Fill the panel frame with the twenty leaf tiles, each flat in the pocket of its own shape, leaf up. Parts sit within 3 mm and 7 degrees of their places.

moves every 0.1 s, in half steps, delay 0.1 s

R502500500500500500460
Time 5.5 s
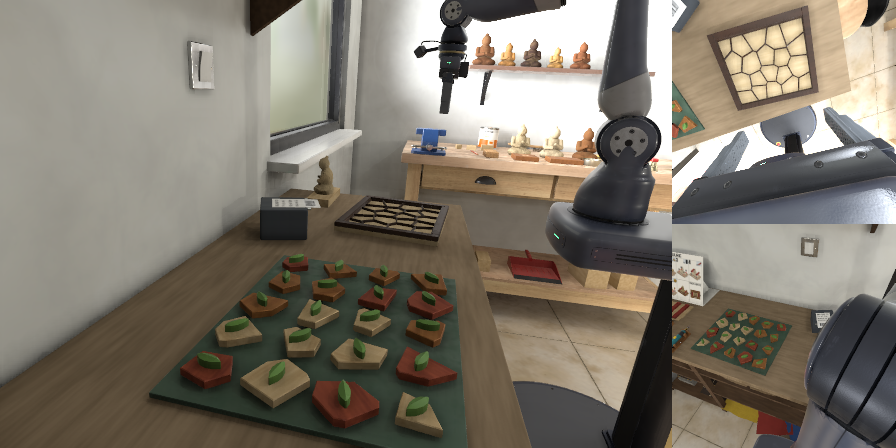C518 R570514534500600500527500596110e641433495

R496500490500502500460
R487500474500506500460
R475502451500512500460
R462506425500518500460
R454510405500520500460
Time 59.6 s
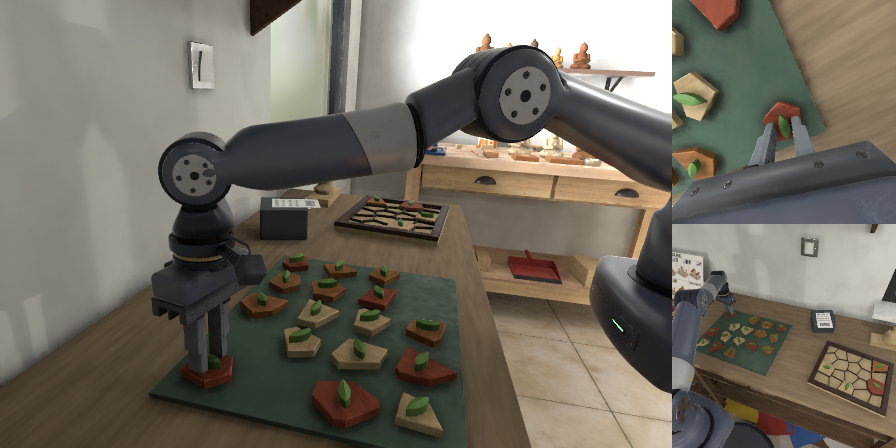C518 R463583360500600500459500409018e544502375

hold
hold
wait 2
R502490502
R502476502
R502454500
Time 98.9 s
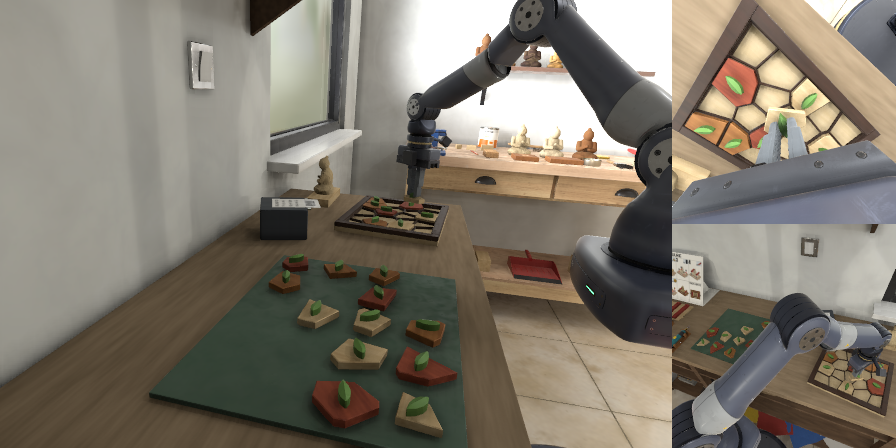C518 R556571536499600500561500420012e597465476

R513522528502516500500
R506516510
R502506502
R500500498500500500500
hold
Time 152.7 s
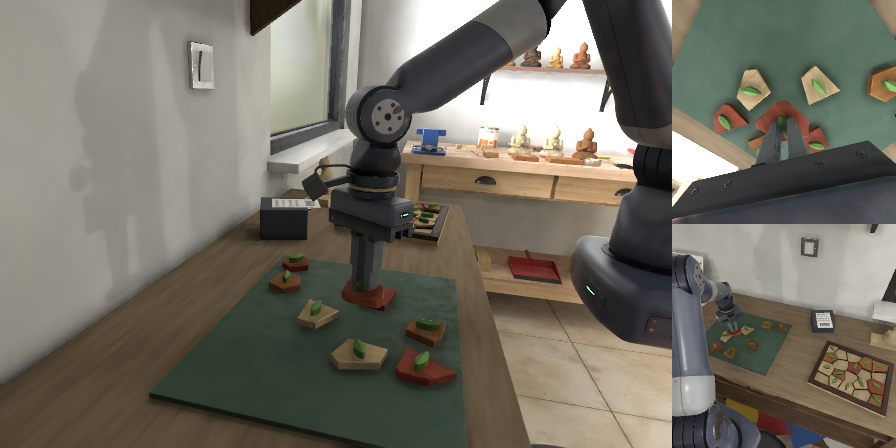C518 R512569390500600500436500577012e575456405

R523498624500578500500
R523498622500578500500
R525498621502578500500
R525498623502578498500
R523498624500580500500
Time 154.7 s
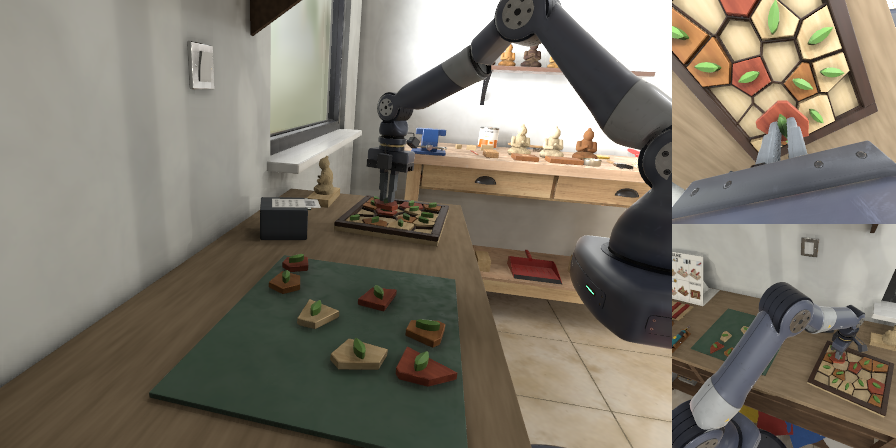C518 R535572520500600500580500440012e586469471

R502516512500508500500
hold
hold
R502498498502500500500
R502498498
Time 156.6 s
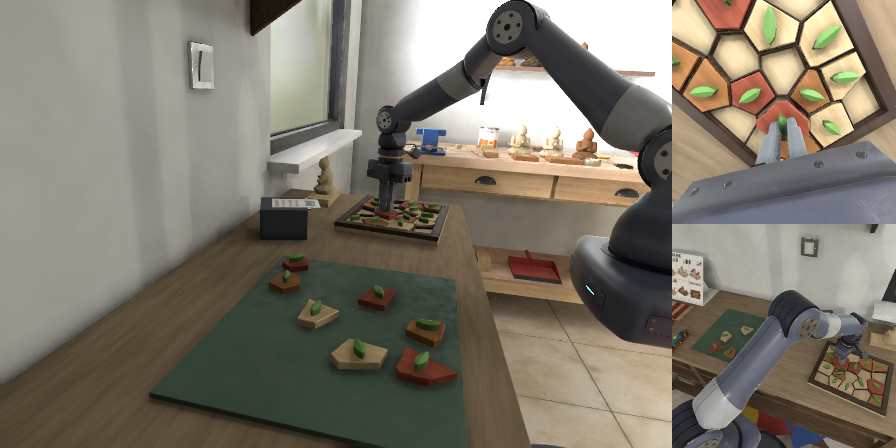C518 R535579522500600500576500435012e584472472

R502512500
hold
hold
hold
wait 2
R502500498498500500512
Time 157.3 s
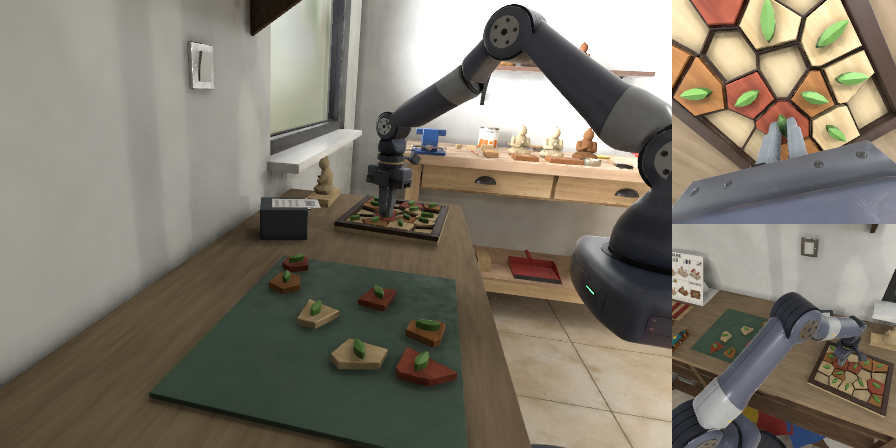C518 R535582522500600500576500435012e584474473

hold
hold
hold
R500488500
R500470498
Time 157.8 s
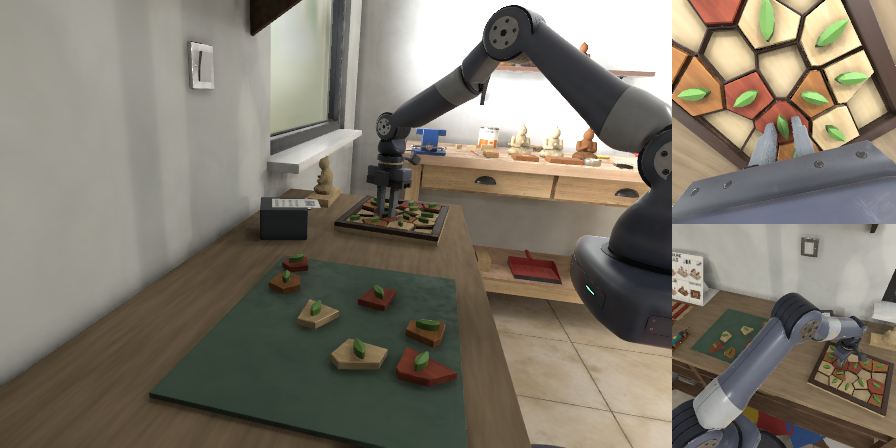C518 R536582522500600499576499435024e584474473

R497454476502496502500
R495448440500486500500
R490456408500478500500
R485476386500472500500
R483492378500470500500
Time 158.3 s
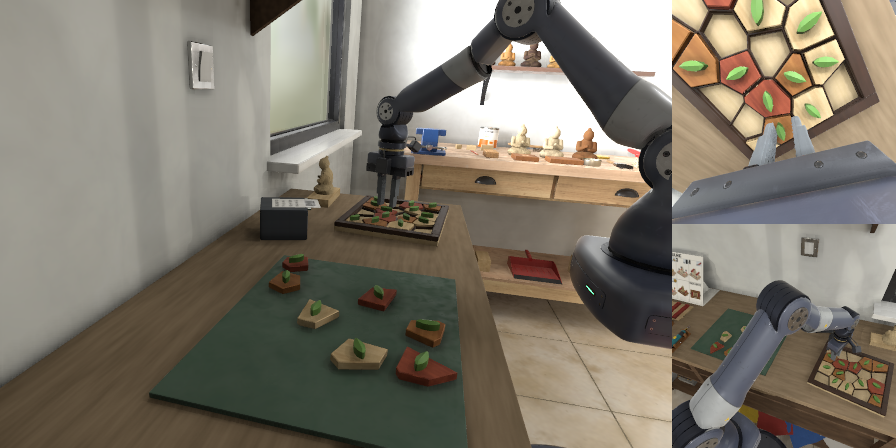C518 R534572511500600500582500442024e585464465

R483498376500470500500
R485498376500470500500
R485498374498470500500
R483498374498472500500
R483498376498472500500
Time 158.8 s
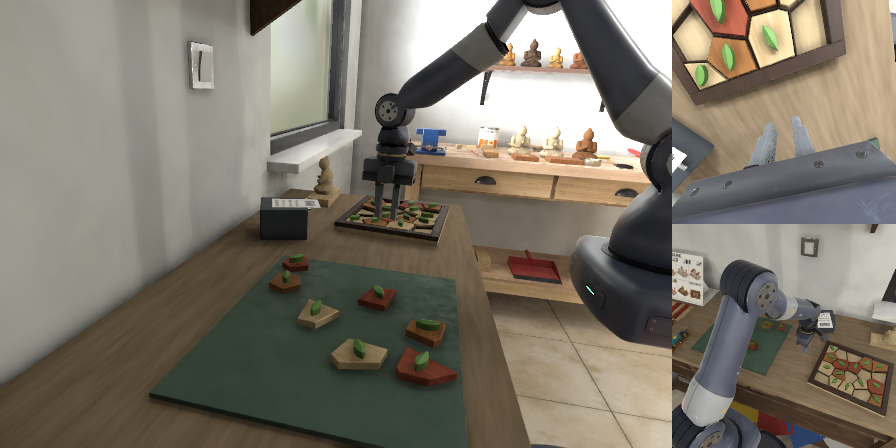C518 R529571473500600500595500470024e583453444

R485498378498470500500
R485498376498470500500
R483498378500470500500
R483498378500470500500
R485500380498472500500
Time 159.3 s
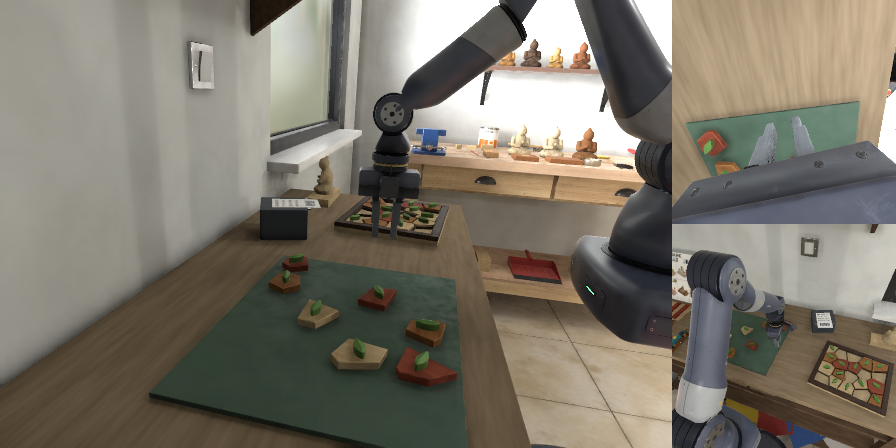C518 R524571443500600500600500495024e581451430

R485502388498474502500
R488510400498476502500
R490518422498480500500
R493522448498488500500
R497522472500494500500
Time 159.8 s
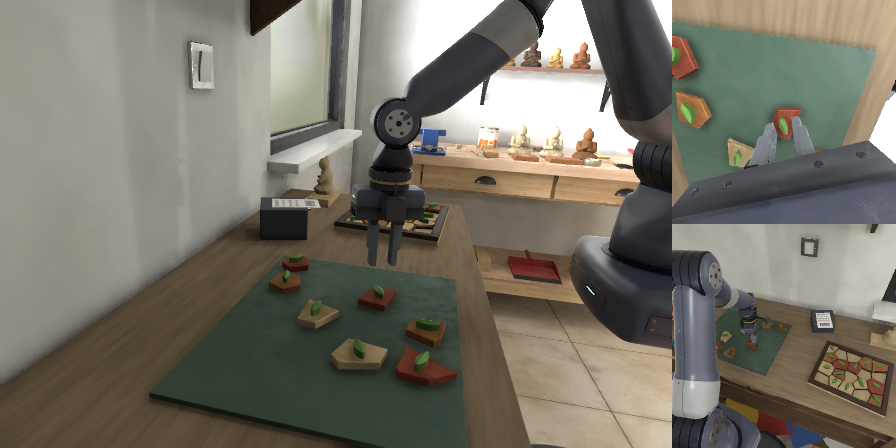C518 R520574413500600500598500520024e577453415

R500516488
hold
hold
hold
hold
hold
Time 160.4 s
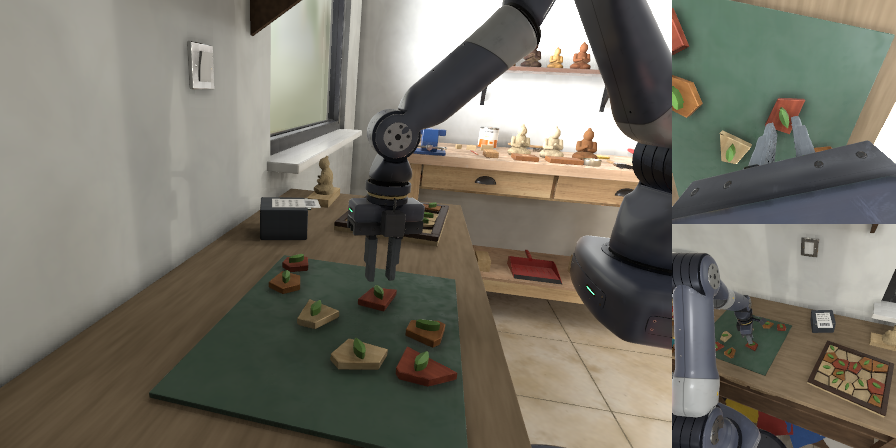C518 R520577411500600500598500522024e576455414

hold
hold
R502500504
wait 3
R504508500
R504518500
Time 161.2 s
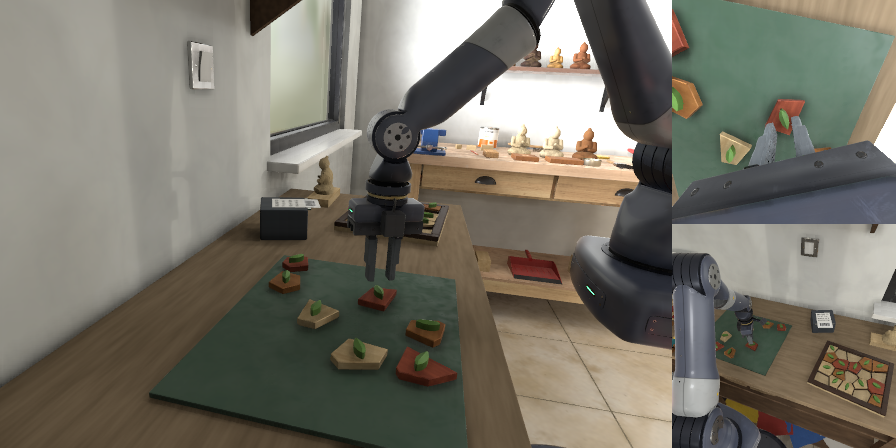C518 R520578411500600500598500522024e575455414

R502524500498498500500
R502524502
R502518502
R502510500
R500504500
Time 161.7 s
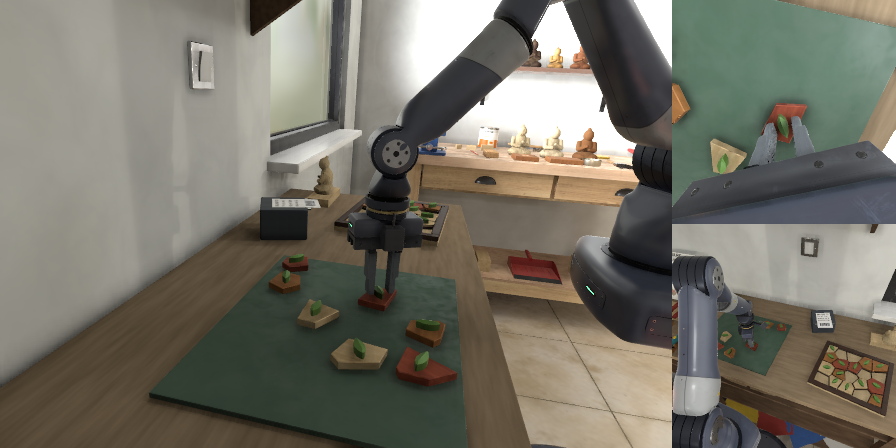C518 R520583411500600499597500522024e573458414

hold
hold
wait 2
R502498502500500500476
hold
hold
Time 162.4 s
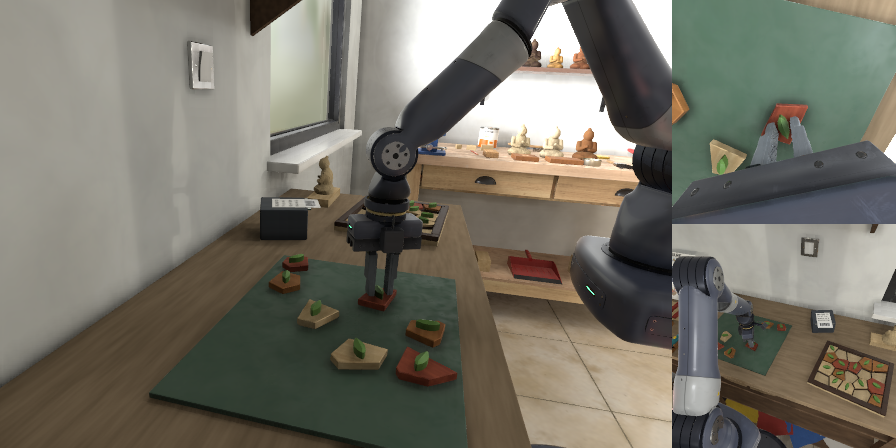C518 R520583411500600500597500522016e572458414

hold
hold
hold
R502488500
R502472500
R508450518
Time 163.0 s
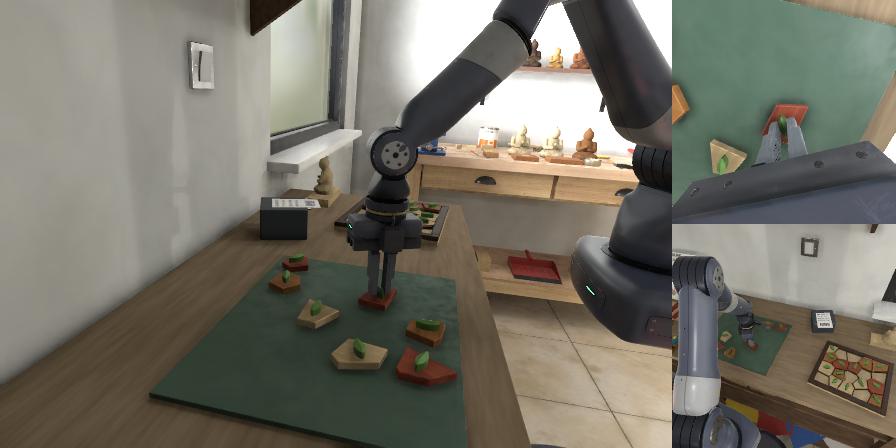C518 R520582411500600499597500522012e574457414

R521432546
R534438575500498500500
R542464599500496500500
R547486613500496500500
R549496617502496500500
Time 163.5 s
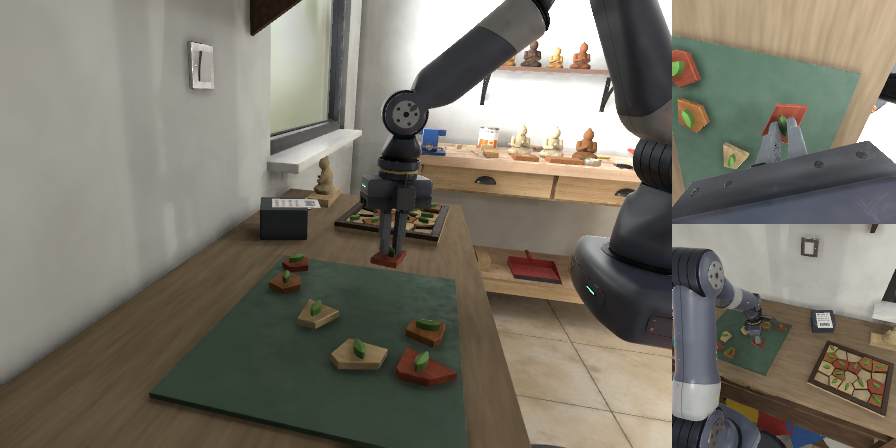C518 R526569426500600499597500524012e583448422

R549500617502496500500
R549500615502496500500
R549500617502496500500
R549500619502496500500
R549500617500496498500
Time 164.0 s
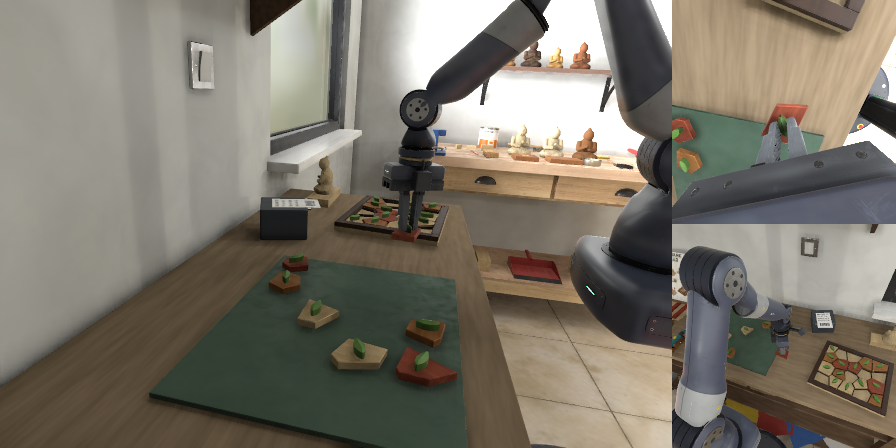C518 R540569461499600499596501528012e592446440

R549500617500496498500
R547502613502496500500
R545504609502496500500
R538510595
R530520575502498500500
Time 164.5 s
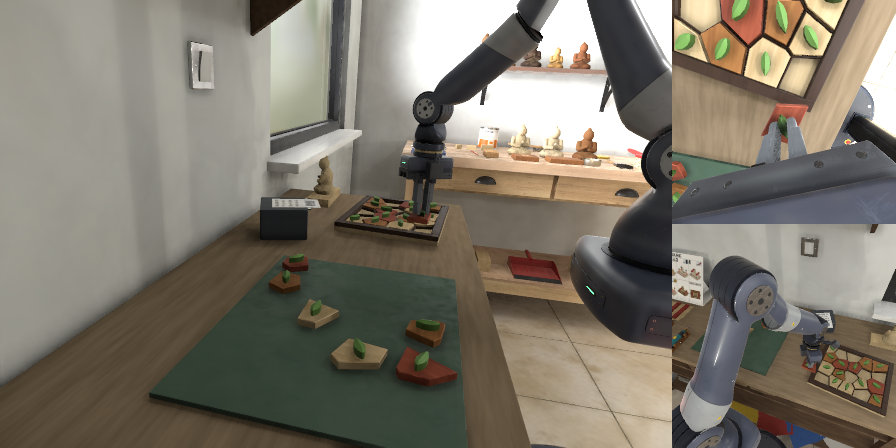C518 R553570491500600499595501531012e597450455

R521524550
R513522526
R504516512
hold
hold
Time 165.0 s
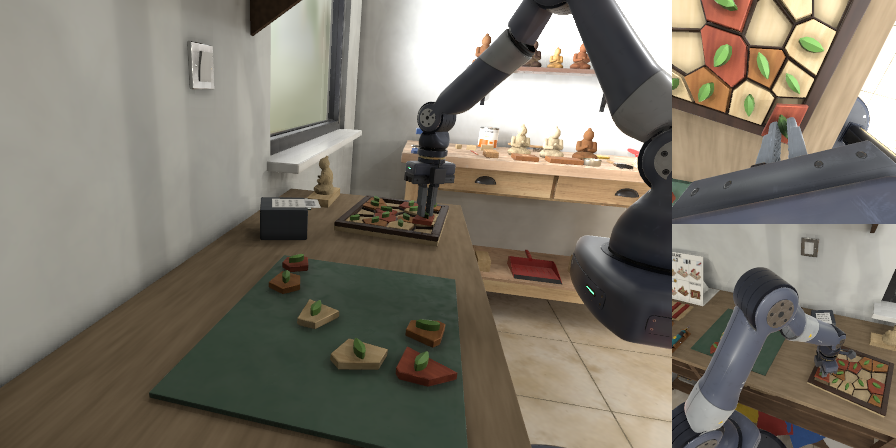C518 R556575501500600500595500532012e596453461

R502498498500498500500
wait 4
R500500498
hold
R500500498
hold
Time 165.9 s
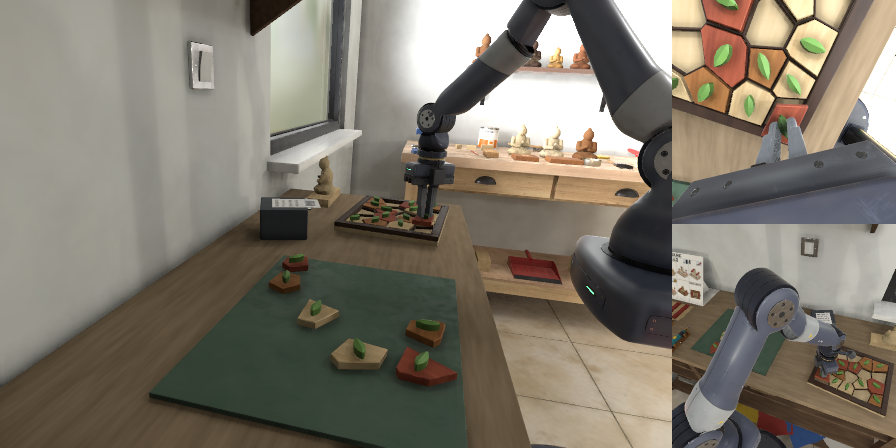C518 R556575501500600500594500533012e596453461

hold
R502510500500502500500
R502522500
R500526500500502500500
R500526500
R502520498
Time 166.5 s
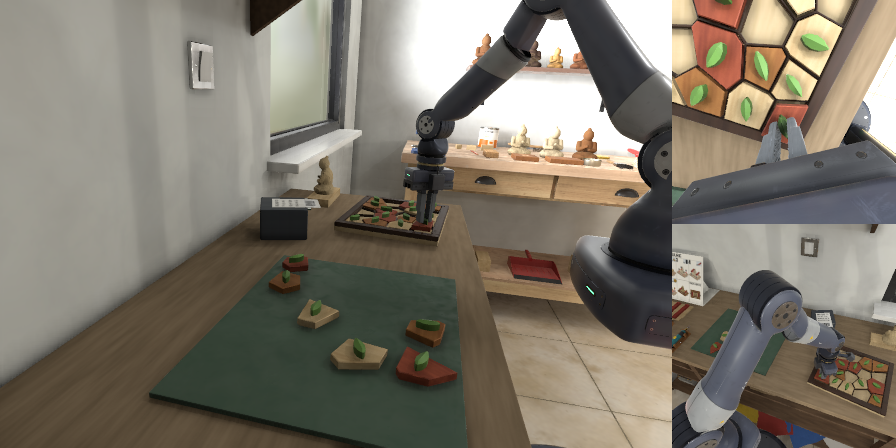C518 R556580501500600500595500532012e594456463

R502510500
R502504500
hold
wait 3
R502502500500500500512
hold
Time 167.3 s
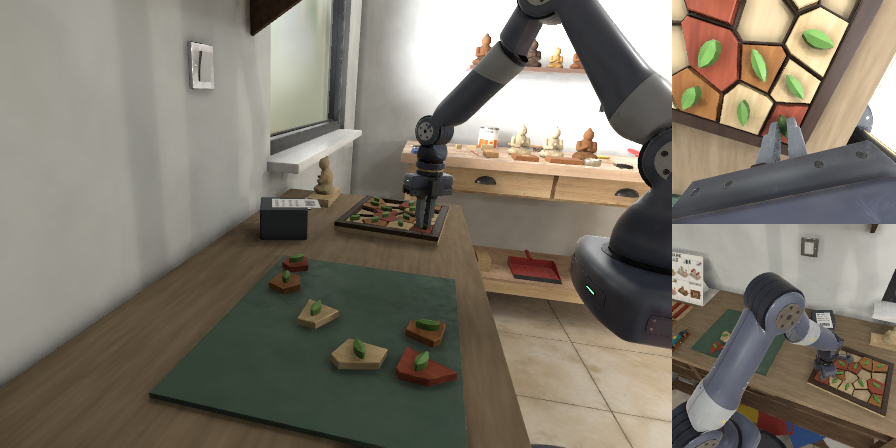C518 R556582501500600500595500532012e593457464

hold
hold
R500488498
R500470496
R497454474500494500500
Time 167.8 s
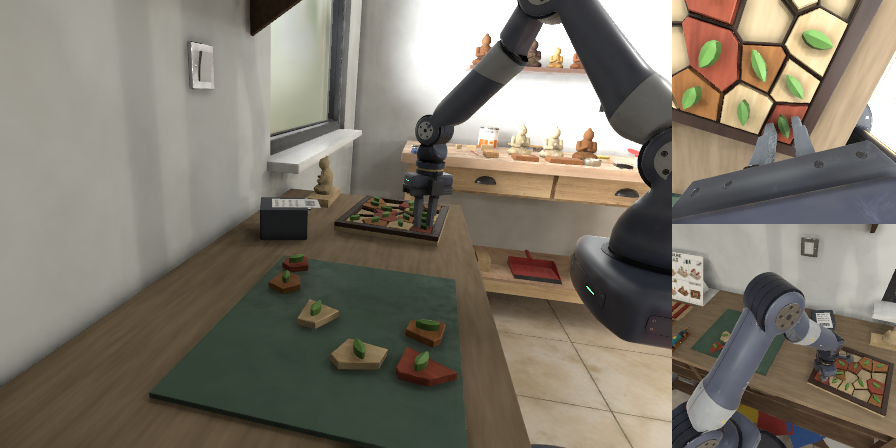C518 R556581501500600500595500532024e593457463

R491446438500482500500
R482456404500474500500
R479478384500470500500
R477494374500466500500
R477498372500466500500
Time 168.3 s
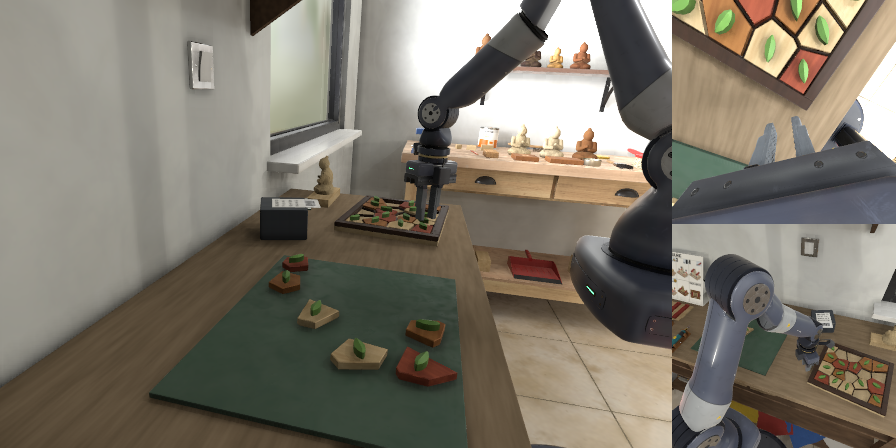C518 R551571475500600500585500553024e595446446

R477498374498466500500
R479500374498466500500
R479500372498466500500
R477500374498468500500
R477500372498466502500
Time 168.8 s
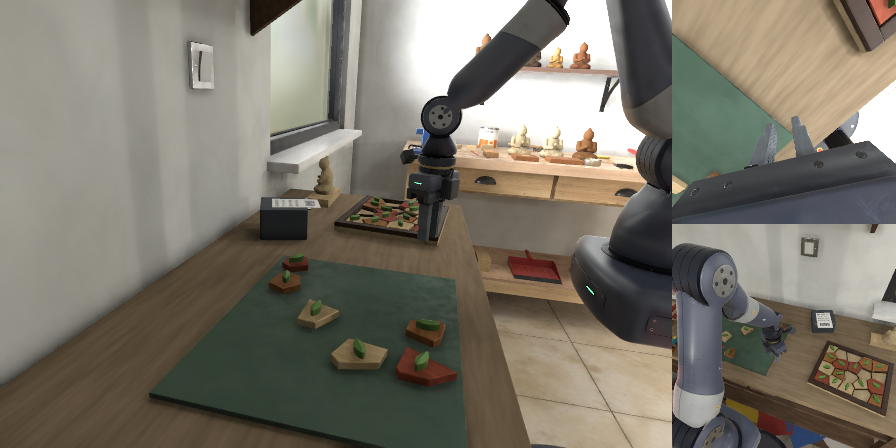C518 R545571441500600500564499577024e592443429

R477500374498466502500
R477498372498466500500
R477500372498466500500
R477500376498466500500
R477502380498468500500
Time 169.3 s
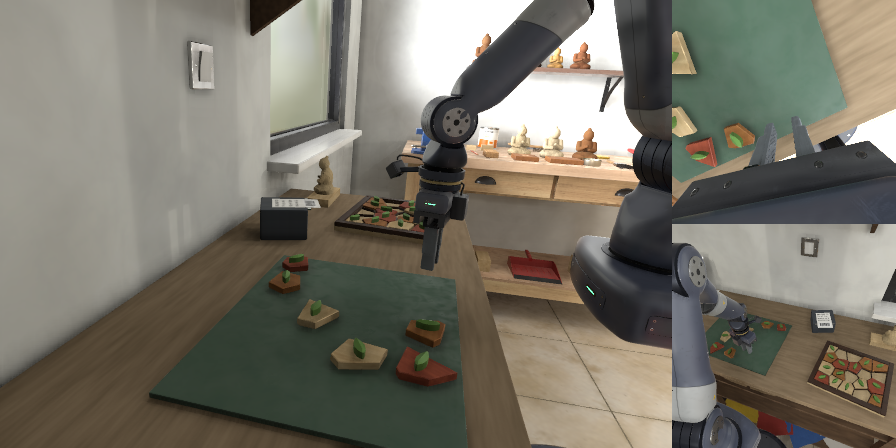C518 R540571410500600500539500592024e590444415

R480510394498472500500
R484518418498478500500
R489524444498486500500
R495524470498492500500
R500516488
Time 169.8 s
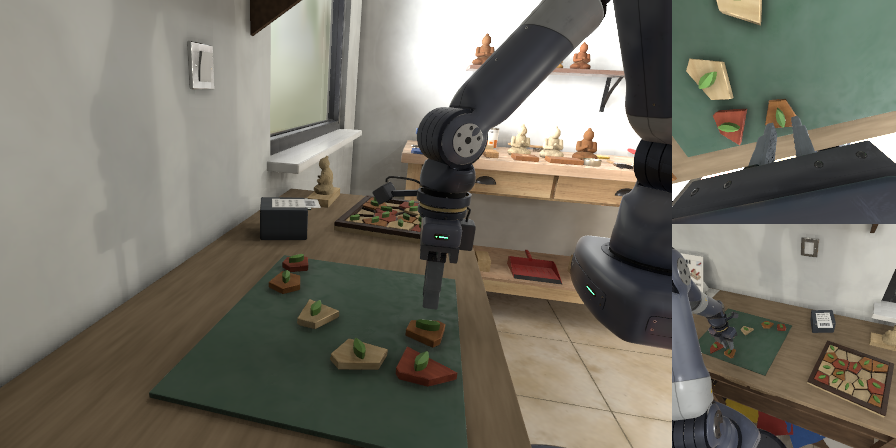C518 R535576387501600500519500598024e584450402

R500506496
R500500500500500502500
hold
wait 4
R502498504
hold
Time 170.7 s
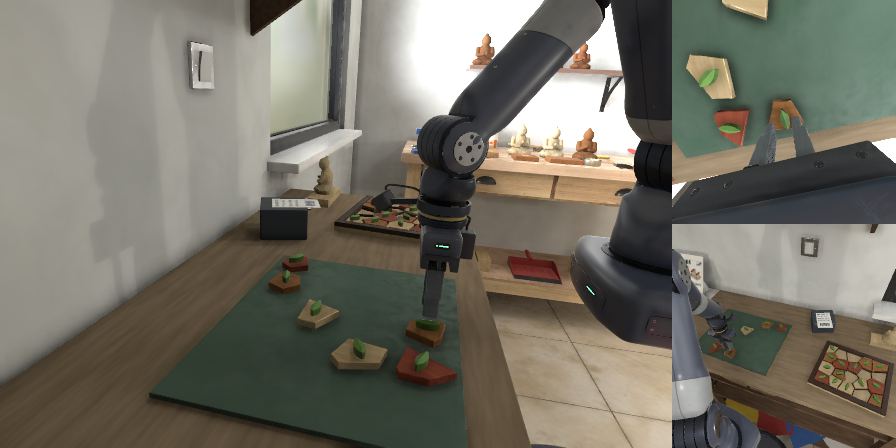C518 R535577386500600500518500598024e583450401

hold
hold
R502508502
R504518502
R504524502
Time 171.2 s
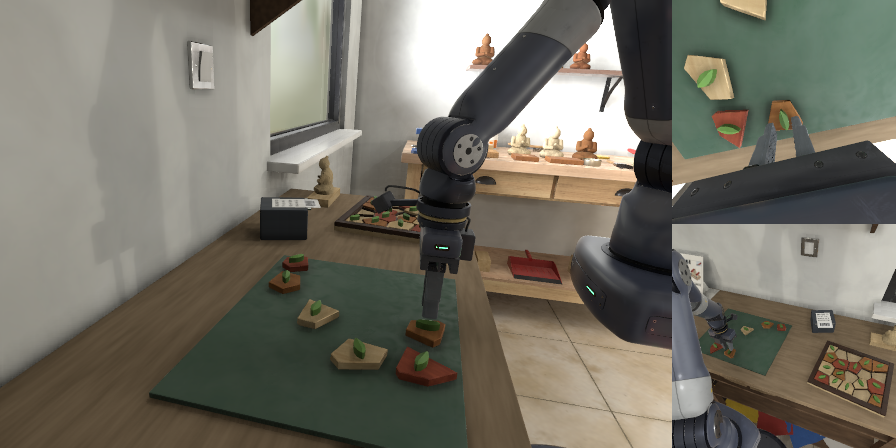C518 R535578386500600500518500598024e583450401

R502526500
R502520500
R502510502
R502504502
hold
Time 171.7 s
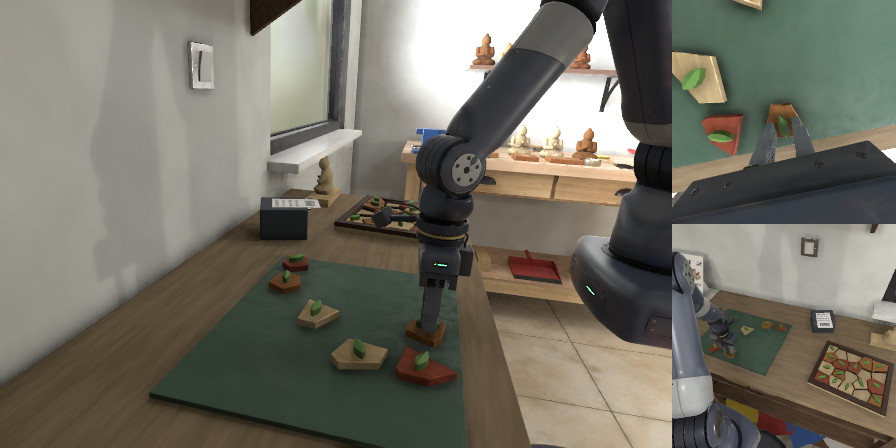C518 R535583386500600500518500598024e579454400

hold
hold
hold
R502498502500498500476
hold
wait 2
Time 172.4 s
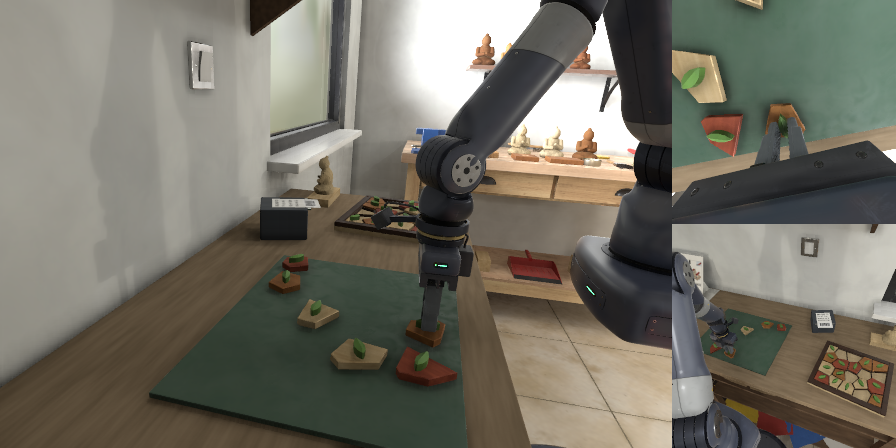C518 R535583386500600500517500598013e579454400

hold
hold
R502490500
R502472502
R502452518500510500500
R505434546500528500500
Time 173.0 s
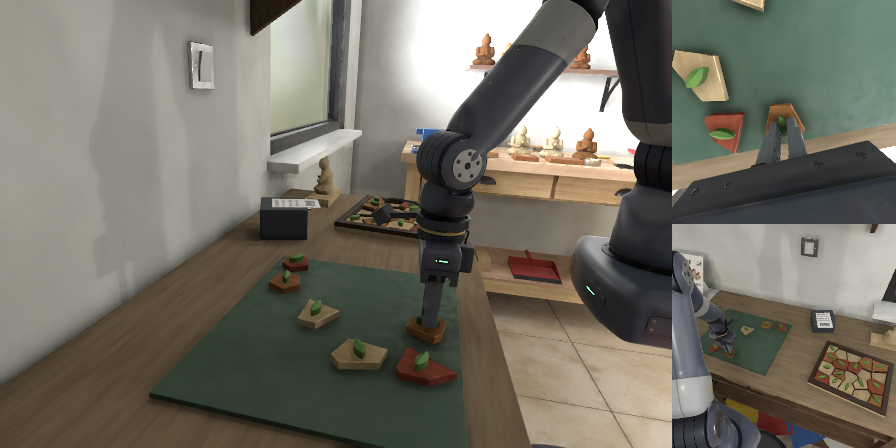C518 R535581386500600500517500598012e581452401

R510438576500548500500
R512462602500566500500
R513486616500574500500
R513496624500576500500
R515500624500576500500
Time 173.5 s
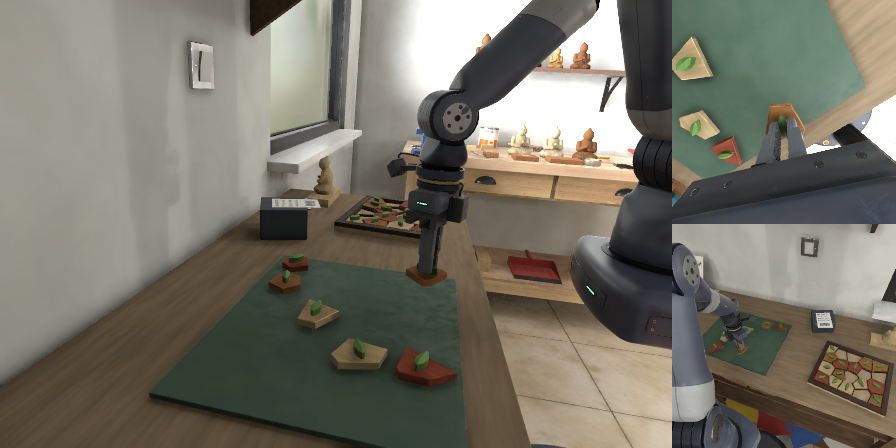C518 R537569408500600499561501579012e590444413

R515500624502578500500
R513500622502578498500
R513500622502576498500
R513500624502576500500
R513500624502578500500
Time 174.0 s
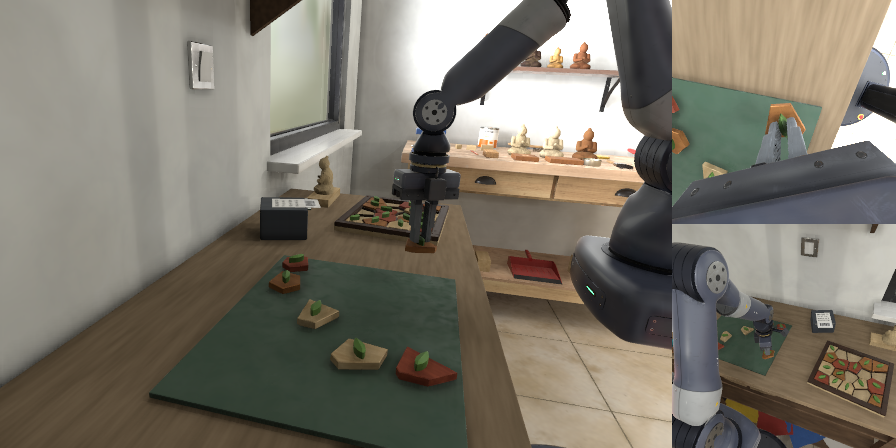C518 R541569444500600499599500511012e592444432

R513500624502578500500
R513500622502576500500
R513500622502576500500
R513500622502578500500
R513500624502578500500
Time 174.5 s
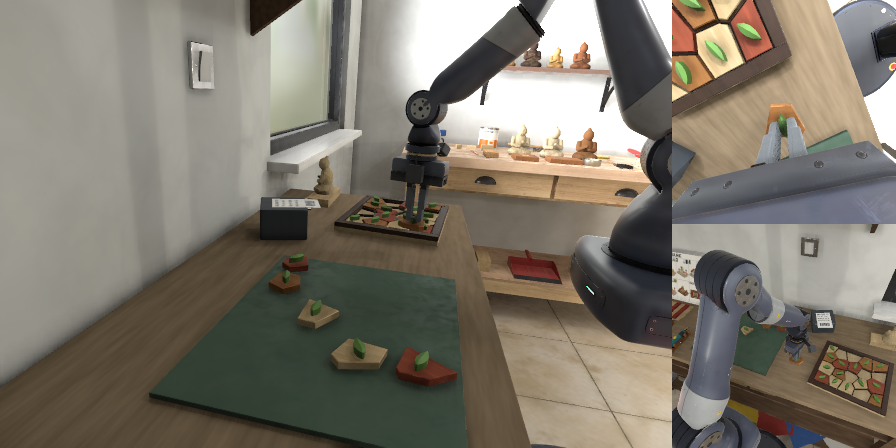C518 R545569477500600499581500442012e593448448

R513500622500576500500
R513500620500576500500
R513500622502576500500
R513502618502574498500
R513504612502570500500
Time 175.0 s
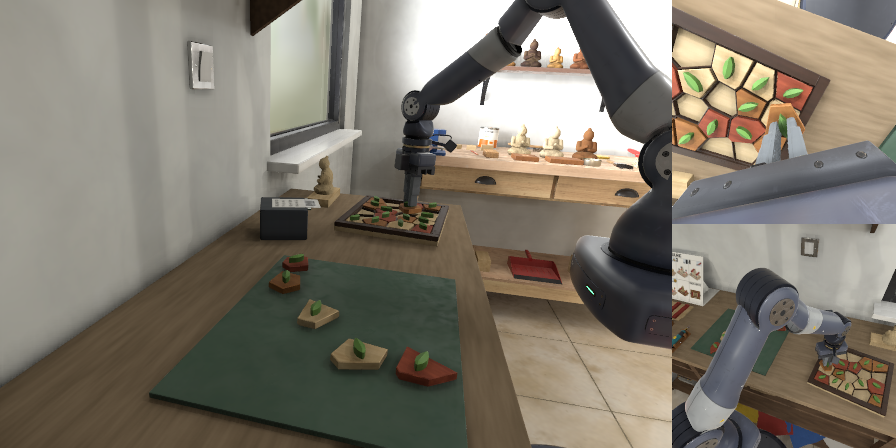C518 R548569507500600499528499404012e594456462

R510510596502560500500
R510518574502548500500
R505522550502534500500
R503522526500518500500
R502516510
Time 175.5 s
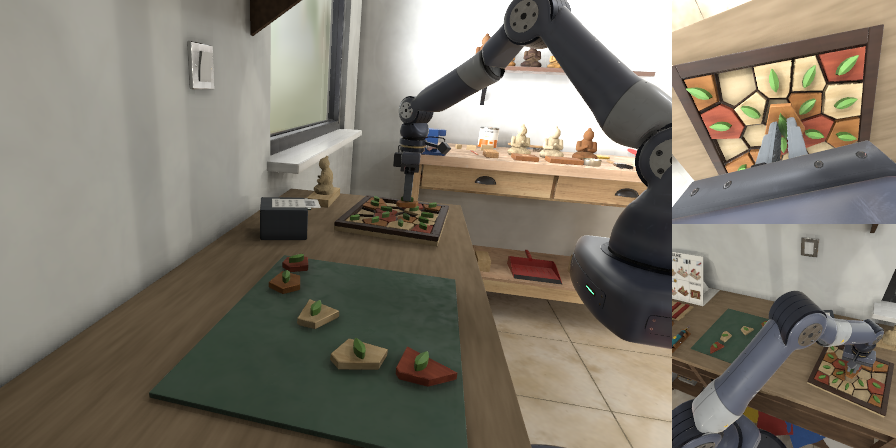C518 R550573531500600500476500403012e593468476

hold
R502498498502500502500
hold
R502498498500500500500
hold
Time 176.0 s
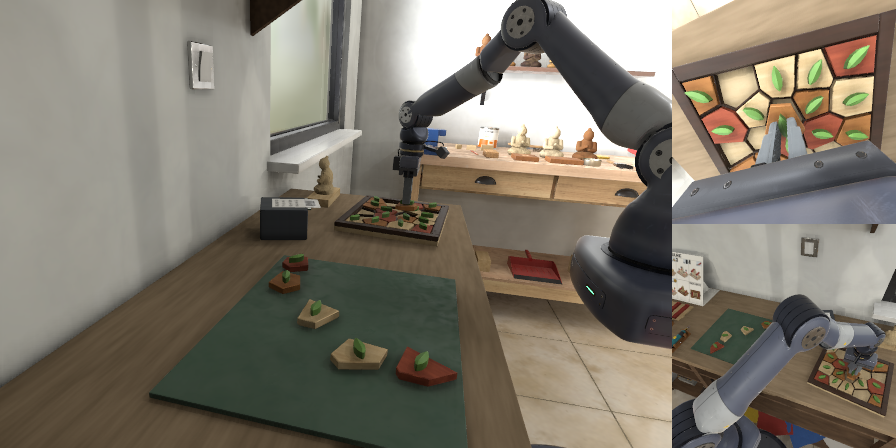C518 R550575532500600500474500403012e593469477

hold
hold
hold
R500498498
R500498496
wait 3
